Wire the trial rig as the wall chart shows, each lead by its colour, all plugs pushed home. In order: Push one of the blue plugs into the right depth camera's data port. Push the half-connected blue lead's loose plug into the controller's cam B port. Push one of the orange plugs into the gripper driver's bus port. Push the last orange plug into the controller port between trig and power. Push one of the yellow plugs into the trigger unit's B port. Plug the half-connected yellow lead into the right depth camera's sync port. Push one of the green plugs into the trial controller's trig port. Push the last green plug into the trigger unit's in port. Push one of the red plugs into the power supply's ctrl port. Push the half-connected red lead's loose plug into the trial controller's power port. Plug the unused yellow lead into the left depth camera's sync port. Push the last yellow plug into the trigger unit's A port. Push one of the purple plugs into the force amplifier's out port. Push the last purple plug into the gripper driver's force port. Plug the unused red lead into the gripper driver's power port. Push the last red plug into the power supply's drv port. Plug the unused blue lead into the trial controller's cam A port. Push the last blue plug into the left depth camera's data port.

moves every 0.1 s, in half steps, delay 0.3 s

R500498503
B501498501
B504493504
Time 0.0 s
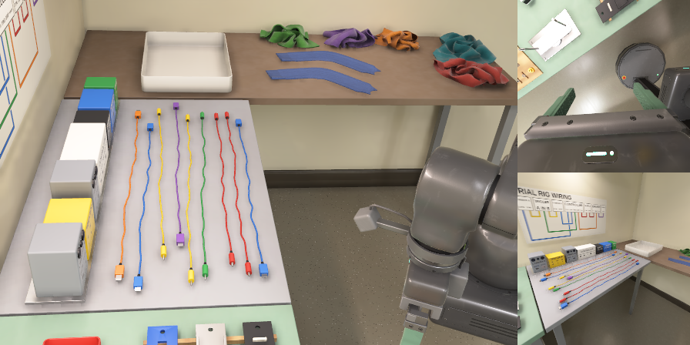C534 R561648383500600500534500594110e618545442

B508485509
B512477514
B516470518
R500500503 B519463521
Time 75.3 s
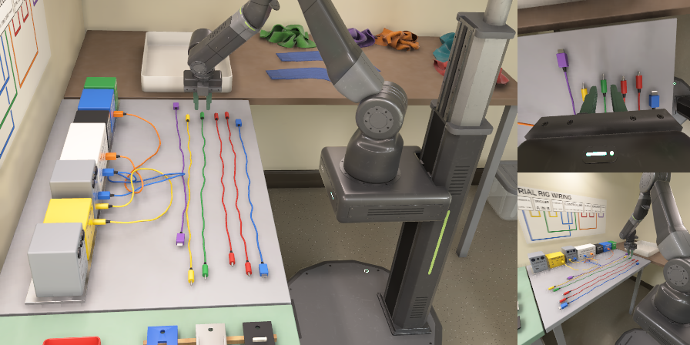C534 R471714650498597526600500509024e522588602

R501510499
hold
hold
hold
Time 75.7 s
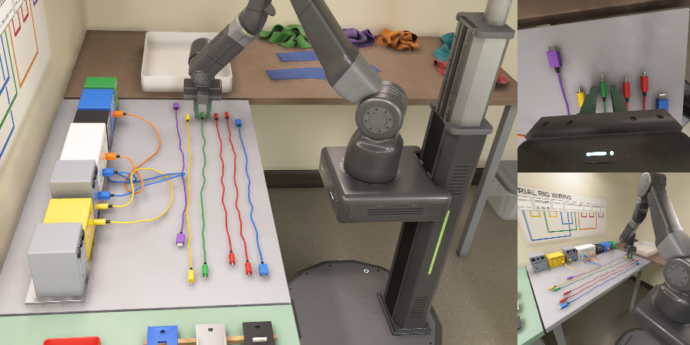C534 R471719650498597526600500509023e519590603

hold
R491466495500496500500
R474436490501488501500
R445424474501474501500
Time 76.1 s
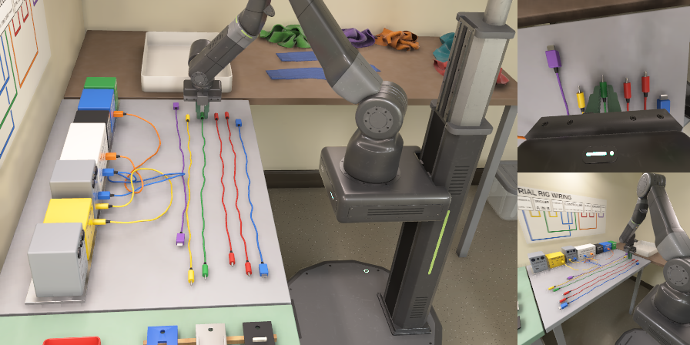C534 R471719650498597526600500509011e519590603

R419434458500460500500
R406448440500450500500
R407462424500444500500
R420472410500442500500
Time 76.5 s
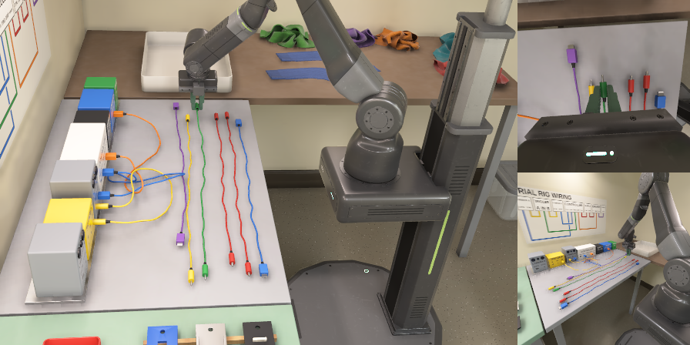C534 R462707646494596526597500523011e522586597

R435480399500440500500
R454486394499440501500
R466490389499440501500
R479492385499440501500
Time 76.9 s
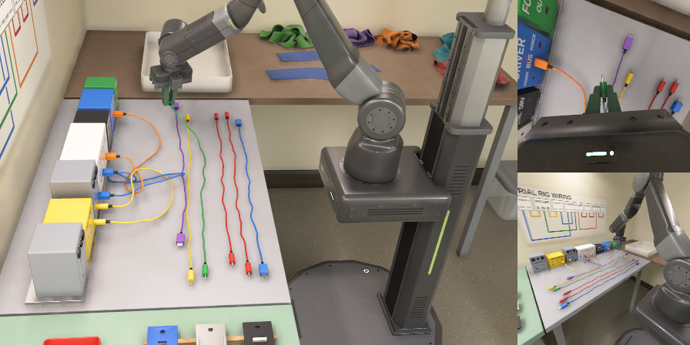C534 R444700629485597521580499560011e520586588

R486494380500438500500
R493496376500440500500
R494500374499442501500
R492502373499444501500
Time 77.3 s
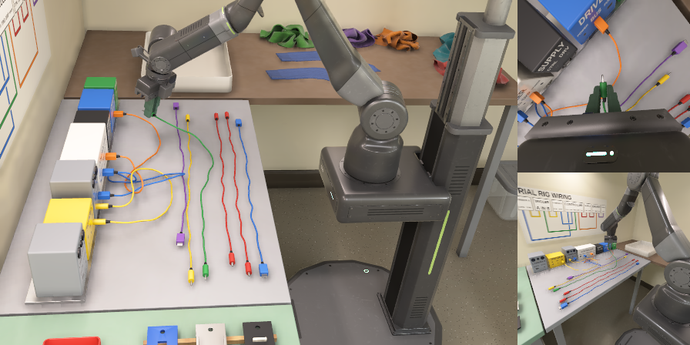C534 R437698605477596512546500589011e521584579

R488510377500450500500
R475532400499464499500
R463554431497476500500
R460556463499488501500
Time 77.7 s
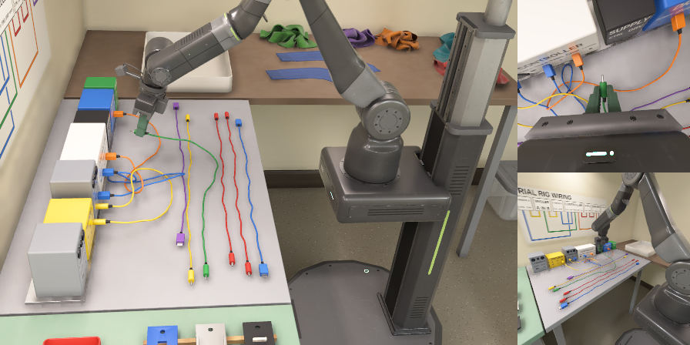C534 R434699578473596502504499600011e522585568

R465544484
R480522498
R493506502
hold
